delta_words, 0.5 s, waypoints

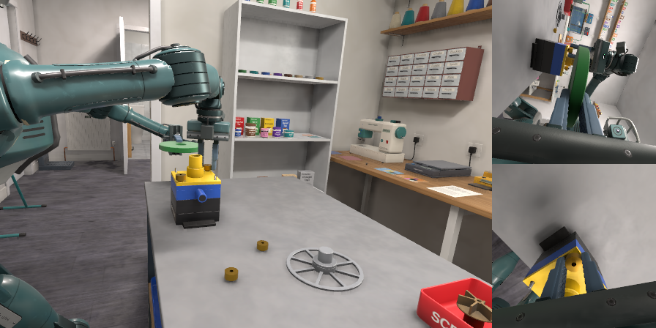R -94 196 813, -1 100 -1, 100 1 -1, 24. L -222 182 1037, 34 -1 -94, 1 -100 1, 16. Base. Camera 323, 1 22 97, 100 -6 0

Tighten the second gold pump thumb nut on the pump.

R right 0 cw 66 tipright 1 close 24 L right 0 tipaway 0 close 2 B500500500
